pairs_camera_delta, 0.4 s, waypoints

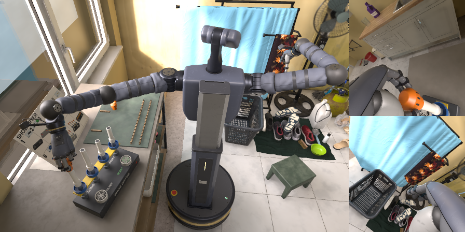R 692 -318 1483, 1 72 70, 11 -69 71, 96, tips 15 -12 123, 21 106 124, 4 106 125, -13 107 122, -28 104 102. L -431 187 936, 1 72 69, -37 -64 67, 37, tips 17 -21 124, 24 -73 125, 6 -73 125, -10 -44 56, -22 -42 51. Base. Camera 1113, -1 -72 -70

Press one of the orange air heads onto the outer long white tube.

R: position x=-1 y=-1 z=-1 | L: position x=+0 y=-18 z=-15 rotation rx=+0.1 ry=-0.1 rz=-0.1 grip=+18 thumb thumb_x=-1 thumb_y=+8 thumb_z=+0 index index_x=+0 index_y=-7 index_z=+0 middle middle_x=+0 middle_y=-9 middle_z=+0 ring ring_x=+0 ring_y=+4 ring_z=+5 little little_x=+0 little_y=+1 little_z=+3 | base forward=+0 left=+0 turn_left=+0.0
